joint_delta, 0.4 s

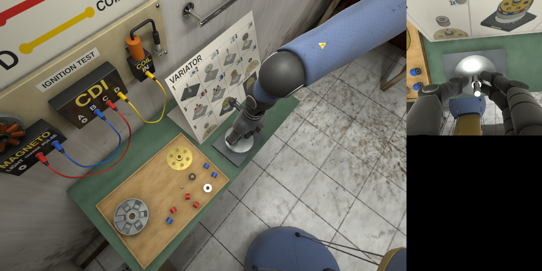R joints 114 35 -121 114 -68 11 -94, 704 -186 69, 0 -1 -100, -19 -98 1, 22, tips 0 -23 176, 15 22 178, -15 22 178. Torso joints 580. Base. Camera 643 140 750, 22 -32 -92, -77 -64 4

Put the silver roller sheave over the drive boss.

R507501504501494508500513t500490500i500509500m500509500 B500500500
